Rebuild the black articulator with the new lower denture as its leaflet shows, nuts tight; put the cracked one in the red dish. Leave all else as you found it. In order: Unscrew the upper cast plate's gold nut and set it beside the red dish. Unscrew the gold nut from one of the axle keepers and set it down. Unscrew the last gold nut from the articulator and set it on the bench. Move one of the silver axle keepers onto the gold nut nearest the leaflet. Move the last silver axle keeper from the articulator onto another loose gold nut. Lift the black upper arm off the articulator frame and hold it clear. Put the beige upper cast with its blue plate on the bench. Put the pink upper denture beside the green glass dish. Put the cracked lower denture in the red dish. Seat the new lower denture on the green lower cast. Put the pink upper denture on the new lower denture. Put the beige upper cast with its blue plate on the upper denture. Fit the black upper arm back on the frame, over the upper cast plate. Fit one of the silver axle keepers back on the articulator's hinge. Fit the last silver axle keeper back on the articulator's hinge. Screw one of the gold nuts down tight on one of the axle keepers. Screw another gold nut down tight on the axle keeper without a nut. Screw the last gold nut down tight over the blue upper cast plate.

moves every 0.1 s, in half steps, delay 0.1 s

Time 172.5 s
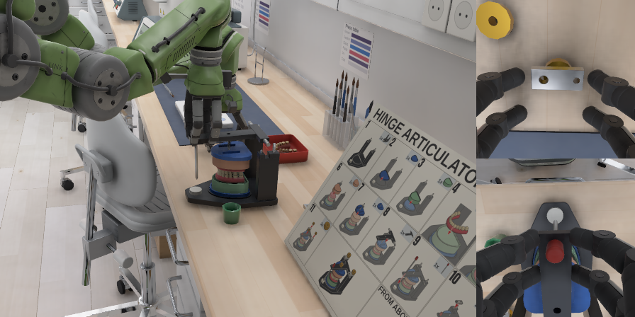C524 R485600502494600498475500597021t518481645i518518645m482519645r482481645e446556442 L496631566500600500403500475052t518534646i518466647m482466646r482533647e428575528

R498496496500500500500
R498496498
hold
hold
hold
R500500500500500500500
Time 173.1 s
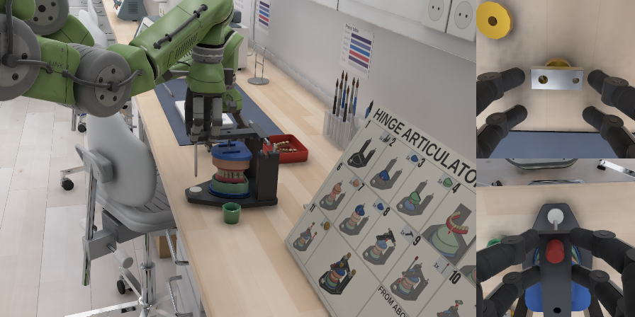C524 R485600502494600498475500597021t518481645i518518645m482519645r482481645e446556442 L496631565500600500403500475052t518534646i518466647m482466646r482533647e428575528

R500502498
R498504498502500500500
R498504498
R498504498
R500502496
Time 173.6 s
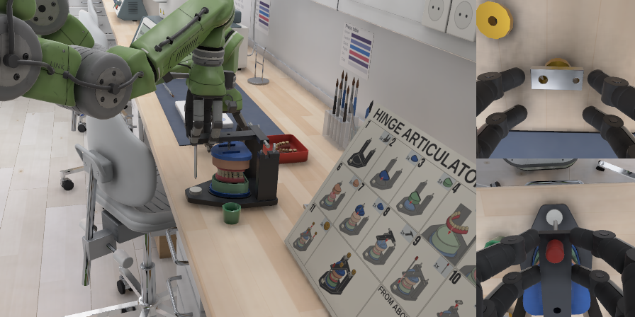C524 R485601502493600498475500597021t518481645i518518645m482519645r482481645e446557442 L496631565500600500403500475052t518534646i518466647m482466646r482533647e428575528

R498504496
R498504498
R498504498
hold
hold
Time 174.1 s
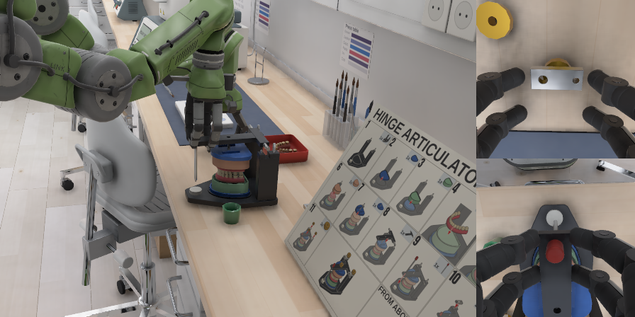C524 R485602502493600498475500597021t518481645i518518645m482519645r482481645e446558442 L496631565500600500403500475052t518534646i518466647m482466646r482533647e428575528

hold
R498502498
R498506496
R498508496
R498508496
R498508498
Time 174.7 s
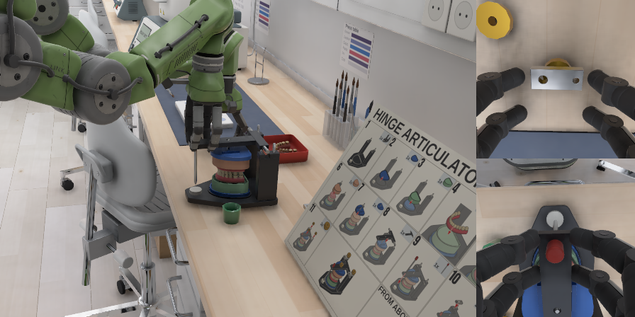C524 R485604502493600498475500597021t518481645i518518645m482519645r482481645e446559441 L496631565500600500403500475052t518534646i518466647m482466646r482533647e428575528

R498508498
R500508498
R498508498
R498504498
hold
